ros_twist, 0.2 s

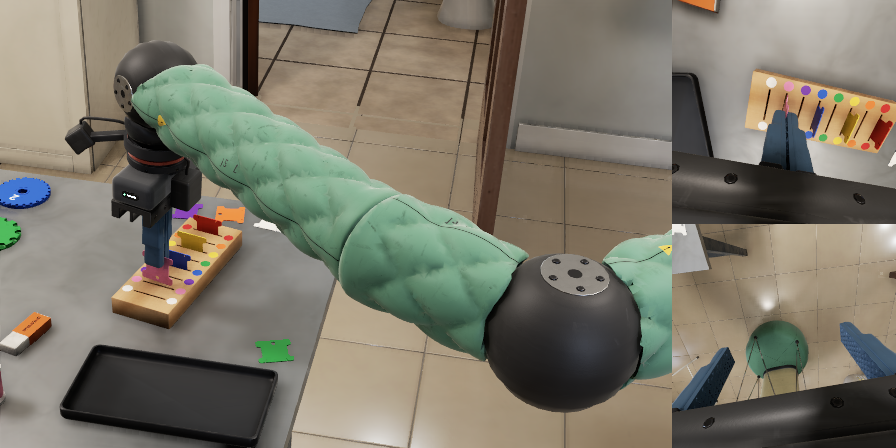R 610 -200 300, 0 0 -100, 0 -100 0, 110. L 920 182 66, 5 -2 -100, -32 -95 0, 0. Camera 698 1195 772, 2 -84 -54, -100 -6 5

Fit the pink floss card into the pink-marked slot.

right_twist: {linear: {x: 0.000, y: -0.001, z: 0.000}, angular: {x: 0.00, y: 0.00, z: 0.00}}
right_gripper: {position: 0.110}
left_twist: {linear: {x: 0.000, y: 0.004, z: -0.002}, angular: {x: 0.00, y: 0.00, z: 0.00}}
left_gripper: {position: 0.000}
